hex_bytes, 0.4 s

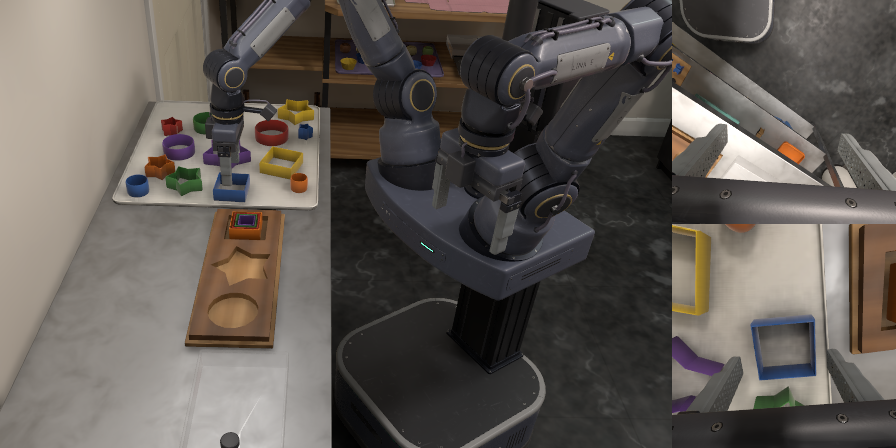R -193 767 1220, 0 100 -1, -4 -1 -100, 83. L 208 541 747, 0 100 0, 54 0 -84, 110. Base. Camera 833, 3 60 80, 100 -4 0

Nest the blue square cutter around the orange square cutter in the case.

7FA7F38528008008003EC800800800800800800000800800800
